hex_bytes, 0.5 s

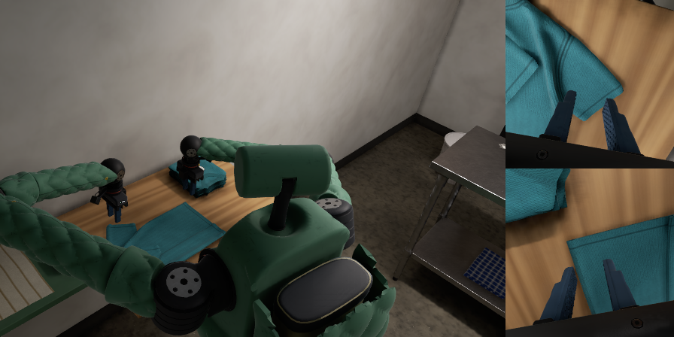R -98 1224 1479, 0 100 0, 73 0 -68, 33. L -349 1224 1281, 0 100 -1, -74 1 68, 33. Camera 2153, 8 59 80, 99 -13 0

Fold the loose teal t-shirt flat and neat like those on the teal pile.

8007548BE800800800B306FE95F8C6800800800B2F
